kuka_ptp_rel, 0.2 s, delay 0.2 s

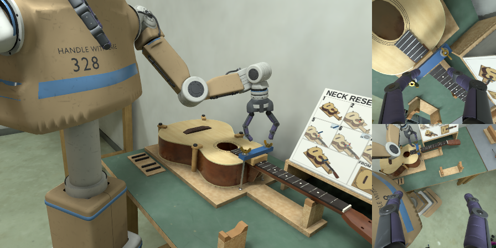R joints 125 48 -42 144 -83 46 -102, 232 -165 586, 31 46 -83, 69 -71 -13, 126, tips 0 -74 146, 0 74 147. L joints 40 -1 46 80 -67 -115 -138, 460 412 220, 16 2 -99, 93 34 15, 56, tips 0 36 146, 0 -37 147. Torso joints 757. Base. Camera 579 -573 612, -37 86 -35, 91 41 4

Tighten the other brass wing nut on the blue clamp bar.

R: PTP_REL {A1 -0.17, A2 0.06, A3 -0.02, A4 0.14, A5 0.07, A6 -0.12, A7 0.01}
L: PTP_REL {A1 -6.52, A2 -2.98, A3 -5.39, A4 8.16, A5 7.13, A6 1.69, A7 4.11}
L: GRIP(55.8)
